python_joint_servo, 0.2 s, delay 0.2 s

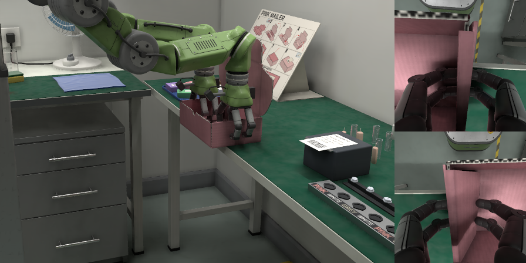R joints -12 2 33 60 39 -116 -40, 507 -107 775, -1 0 -100, -1 100 0, 41, tips 19 -22 130, 18 34 132, -18 34 132, -18 -21 130. L joints -12 -6 57 31 29 -98 -46, 507 109 751, 1 1 -100, -3 100 1, 3, tips 18 11 128, 18 -9 128, -18 -9 128, -18 10 129. Torso joints 738. Base. Camera -136 -1403 1281, 36 87 -32, 93 -38 2
right.servo_j([-0.206, 0.035, 0.573, 1.040, 0.682, -2.029, -0.700])
right.gripper.move(0.041)
right.move_thumb(0.019, -0.022, 0.130)
right.move_index(0.018, 0.034, 0.132)
right.move_middle(-0.018, 0.034, 0.132)
right.move_ring(-0.018, -0.021, 0.130)
left.servo_j([-0.209, -0.096, 0.994, 0.533, 0.513, -1.712, -0.808])
left.gripper.move(0.003)
left.move_thumb(0.018, 0.011, 0.128)
left.move_index(0.018, -0.009, 0.128)
left.move_middle(-0.018, -0.009, 0.128)
left.move_ring(-0.018, 0.010, 0.129)
torso.move(0.738)
base.move(0.000, 0.000, 0.000)

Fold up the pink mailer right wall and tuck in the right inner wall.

right.servo_j([-0.198, 0.036, 0.574, 1.039, 0.683, -2.034, -0.704])
right.gripper.move(0.037)
right.move_thumb(0.019, -0.023, 0.129)
right.move_index(0.018, 0.026, 0.130)
right.move_middle(-0.018, 0.026, 0.130)
right.move_ring(-0.018, -0.014, 0.129)
left.servo_j([-0.204, -0.079, 0.970, 0.520, 0.515, -1.695, -0.822])
left.gripper.move(0.000)
left.move_thumb(0.018, -0.001, 0.121)
left.move_index(0.018, 0.010, 0.115)
left.move_middle(-0.018, 0.011, 0.116)
left.move_ring(-0.018, -0.011, 0.115)
